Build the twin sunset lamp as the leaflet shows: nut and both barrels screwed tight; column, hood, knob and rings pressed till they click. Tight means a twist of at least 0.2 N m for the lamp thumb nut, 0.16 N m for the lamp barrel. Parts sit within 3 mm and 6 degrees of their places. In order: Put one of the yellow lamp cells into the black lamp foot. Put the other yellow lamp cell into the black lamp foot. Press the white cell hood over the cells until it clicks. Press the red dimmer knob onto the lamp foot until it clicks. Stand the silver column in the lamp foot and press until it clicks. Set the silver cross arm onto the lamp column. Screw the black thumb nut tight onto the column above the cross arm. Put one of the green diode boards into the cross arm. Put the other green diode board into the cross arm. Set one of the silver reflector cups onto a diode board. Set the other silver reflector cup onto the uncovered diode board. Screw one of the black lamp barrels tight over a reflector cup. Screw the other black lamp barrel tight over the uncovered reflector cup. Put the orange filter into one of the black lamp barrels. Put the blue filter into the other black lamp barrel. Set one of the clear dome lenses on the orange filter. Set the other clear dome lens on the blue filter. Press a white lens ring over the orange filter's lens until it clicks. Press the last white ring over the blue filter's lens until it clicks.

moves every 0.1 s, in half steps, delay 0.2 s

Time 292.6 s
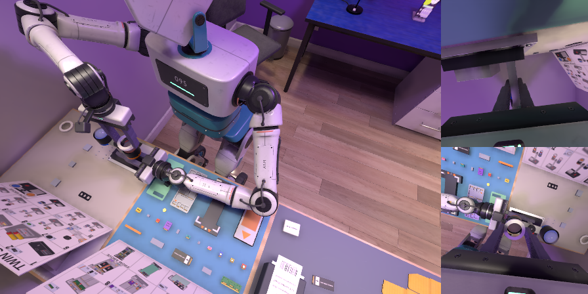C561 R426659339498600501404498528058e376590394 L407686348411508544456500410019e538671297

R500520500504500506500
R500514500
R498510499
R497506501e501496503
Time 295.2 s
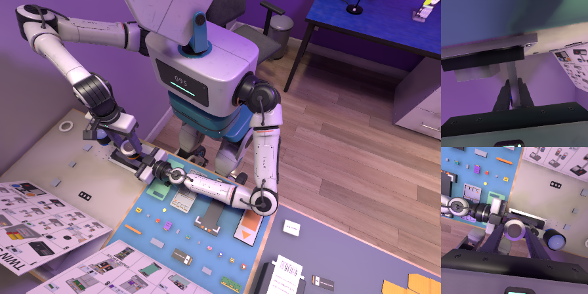C561 R426665339500600499404500529058e375593394 L407686348410508544456500410019e538671297

hold
hold
R500494500502500501500
hold
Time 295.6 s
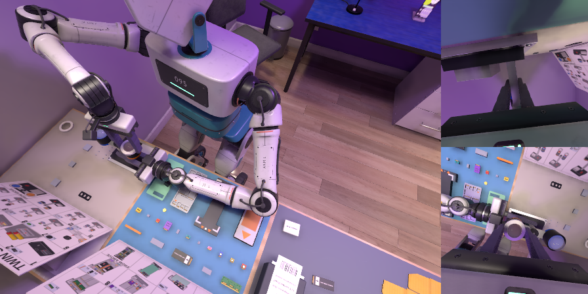C561 R426665339500600499404500528068e375593394 L407686348410508544456500410019e538671297

hold
hold
hold
R497476501
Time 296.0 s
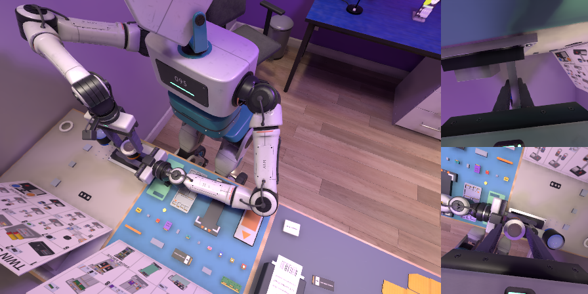C561 R426664339500600500404500528068e375592394 L407686348410508544456500410019e538671297

R492452503500498500500
R472438515500486500500
R447440529500476500504
R424462539500468500500
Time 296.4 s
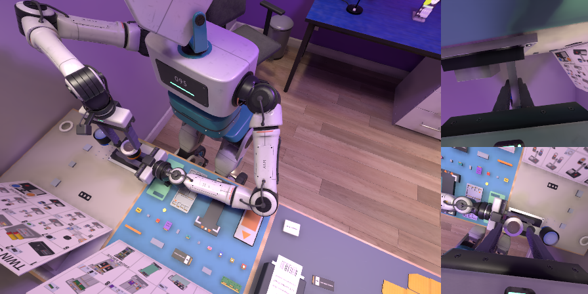C561 R421654341500600500402500521068e375590397 L407686348411508544456500410019e538671297

R410486548501464498506
R405500550501464498500e465532581
R405506550502464501500e471532577
R405510550501464503500e477534576
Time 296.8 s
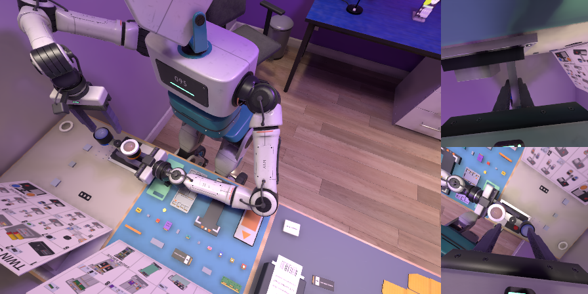C561 R404650350501600499400501498074e366595414 L407686348411508544456500410019e538671296

R405514550501464503500
R405522550502462501500
R408530547502462501500
R412542545500464500500
